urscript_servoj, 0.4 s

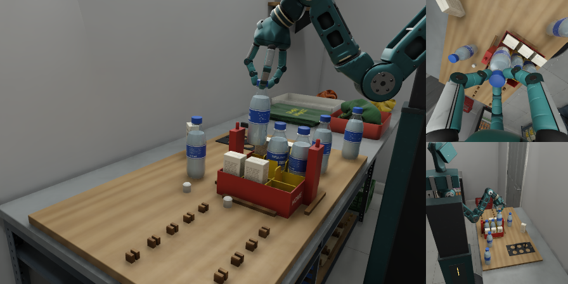R joints 66 28 118 -17 -100 -162, 237 -437 305, 6 -13 -99, 5 99 -13, 22, tips 0 -19 151, 18 10 152, -17 10 152. Torso joints 800. Base. Camera 1046 -82 434, -80 -50 -32, -54 84 3
servoj([1.1600, 0.4865, 2.0525, -0.2915, -1.7432, -2.8320])
rq_move(216)
set_thumb([0.000, -0.019, 0.151])
set_index([0.018, 0.010, 0.152])
set_middle([-0.017, 0.010, 0.152])
set_torso([0.800])
set_base([0.000, 0.000, 0.0000])

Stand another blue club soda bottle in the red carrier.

servoj([1.1613, 0.4541, 2.0389, -0.2856, -1.6971, -2.8168])
set_thumb([0.000, 0.010, 0.133])
set_index([-0.021, -0.011, 0.121])
set_middle([0.023, -0.011, 0.119])
set_base([0.000, 0.000, 0.0004])
